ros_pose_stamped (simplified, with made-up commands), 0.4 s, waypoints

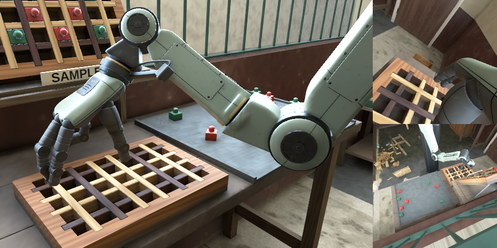R 220 523 95, -1 0 -100, -49 87 1, 115, tips 20 -13 147, 30 125 149, 8 126 150, -14 48 80. Base. Camera -332 433 393, 92 -14 -37, -15 -99 3
pose: {position: {x: 0.2202, y: 0.5227, z: 0.0948}, orientation: {x: 0.251, y: -0.968, z: -0.003, w: 0.004}}
gripper: {position: 0.1152}
thumb: {thumb_x: 0.0198, thumb_y: -0.0131, thumb_z: 0.1474}
index: {index_x: 0.0303, index_y: 0.1251, index_z: 0.1490}
middle: {middle_x: 0.0083, middle_y: 0.1256, middle_z: 0.1500}
ring: {ring_x: -0.0137, ring_y: 0.0480, ring_z: 0.0796}
base: {forward: 0.0000, left: 0.0000, turn_left: 0.000}

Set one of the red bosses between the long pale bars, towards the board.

pose: {position: {x: 0.2584, y: 0.4822, z: 0.0935}, orientation: {x: 0.215, y: -0.977, z: -0.005, w: 0.005}}
gripper: {position: 0.0933}
thumb: {thumb_x: 0.0190, thumb_y: 0.0030, thumb_z: 0.1486}
index: {index_x: 0.0307, index_y: 0.1109, index_z: 0.1501}
middle: {middle_x: 0.0083, middle_y: 0.1144, middle_z: 0.1499}
ring: {ring_x: -0.0137, ring_y: 0.0480, ring_z: 0.0798}
